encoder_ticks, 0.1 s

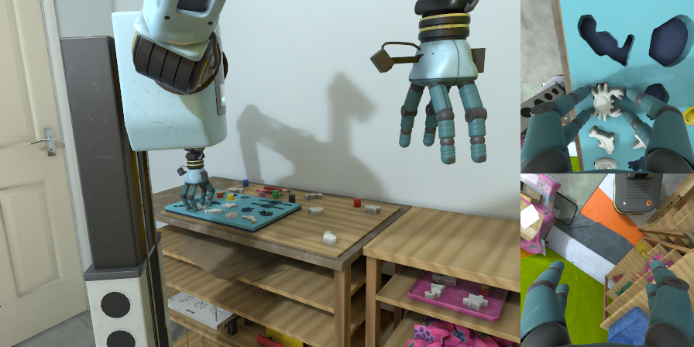R joints -27 122 30 113 117 -78 -54, 412 -292 361, 0 0 -100, 0 100 0, 112, tips 19 -66 131, 19 66 131, -19 66 131, -19 -66 131. L joints 58 127 -137 106 -80 16 12, -24 552 42, 0 -1 -100, 64 77 0, 49, tips 19 33 130, 19 -33 131, -19 -32 131, -19 33 131. Torso joints 806. Base. Camera 153 -816 452, 3 97 -22, 100 -4 -4
1735,3441,2387,3333,3375,1162,1432,112,19,-66,131,19,66,131,-19,66,131,-19,-66,131,2709,3491,485,3255,1138,2226,2188,49,19,33,130,19,-33,131,-19,-32,131,-19,33,131,806,0,0,2048

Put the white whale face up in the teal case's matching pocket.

1736,3441,2387,3333,3374,1162,1432,112,19,-66,131,19,66,131,-19,66,131,-19,-66,131,2705,3494,491,3259,1137,2228,2189,50,19,33,130,19,-34,131,-19,-33,131,-19,33,131,806,0,0,2048
